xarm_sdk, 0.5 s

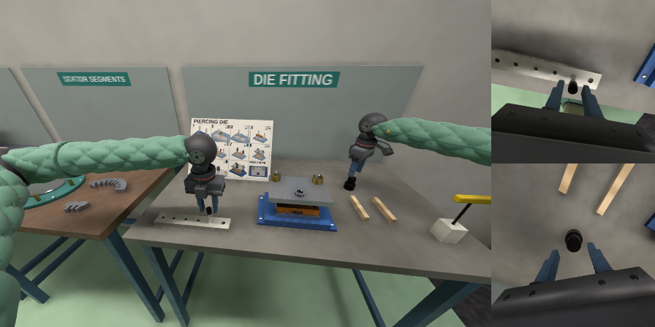R 830 -362 91, 0 -1 -100, -68 73 -1, 54. L 526 198 83, 0 1 -100, 5 -100 -1, 34. Base. Camera 152 14 472, 86 14 -49, 16 -99 0
right.set_servo_cartesian([830.4, -361.6, 91.1, -179.5, -0.2, -137.2])
right.set_gripper_position(415)
left.set_servo_cartesian([526.1, 198.3, 82.8, -179.7, 0.0, 2.6])
left.set_gripper_position(261)
base.move(0.0, 0.0, 0.0)

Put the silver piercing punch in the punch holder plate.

left.set_servo_cartesian([526.0, 198.6, 83.3, -179.9, 0.0, 2.6])
left.set_gripper_position(0)
